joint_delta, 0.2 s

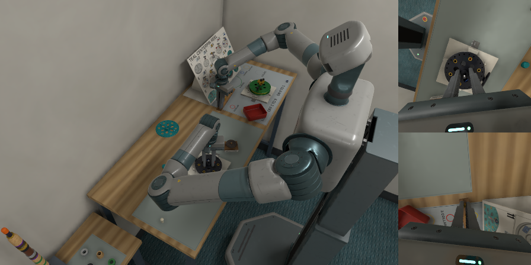R joints 81 54 -108 94 -98 65 -32, 590 -384 26, 0 0 -100, 97 -26 0, 7. L joints 61 21 -86 115 62 -95 32, 449 22 46, 0 0 -100, 86 50 0, 27. Torso joints 835. Base. Camera 85 754 1139, 33 -59 -73, -87 -49 -1

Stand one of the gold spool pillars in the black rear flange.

R503503501506500503502493 L504499503504505496503509 B500500500
